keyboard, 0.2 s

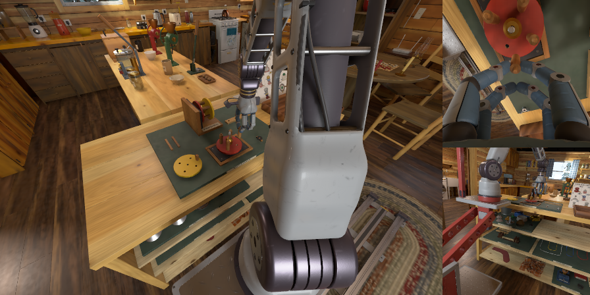R 100 430 568, 1 100 -1, -26 1 96, 11, tips 18 -14 146, 18 13 146, -18 7 143, -18 -6 143. Base. Head -34 44. Camera 1385, 0 70 71, 100 0 0

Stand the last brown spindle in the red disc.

> a2 f1 s14 e1 x11
